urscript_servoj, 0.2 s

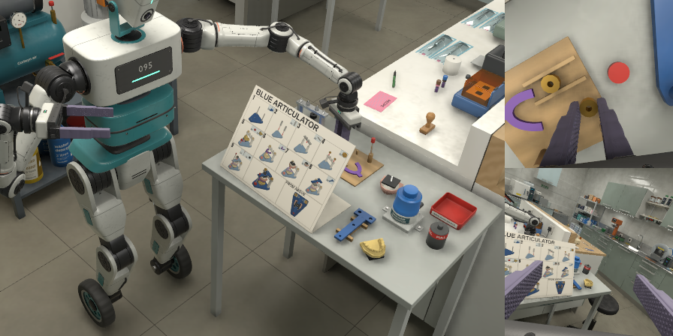R joints 5 40 54 136 -63 81 -28, 341 -254 1247, 59 80 -7, 79 -57 23, 128. L joints 81 63 -91 59 90 -80 70, 504 545 874, 0 1 -100, -95 30 0, 25. Torso joints 386. Base. Camera 1531 -913 2218, -54 54 -64, 68 73 5
servoj([0.0812, 0.6991, 0.9464, 2.3750, -1.0947, 1.4143, -0.4822]) # right
rq_move(0) # right
servoj([1.4067, 1.0910, -1.5799, 1.0383, 1.5773, -1.3933, 1.2134]) # left
rq_move(206) # left
set_torso([0.386])
set_base([0.000, 0.000, 0.0000])

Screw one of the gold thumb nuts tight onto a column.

servoj([0.0811, 0.6990, 0.9479, 2.3761, -1.0939, 1.4147, -0.4814]) # right
servoj([1.4540, 1.1684, -1.5620, 1.1748, 1.5594, -1.4575, 1.3777]) # left
rq_move(255) # left
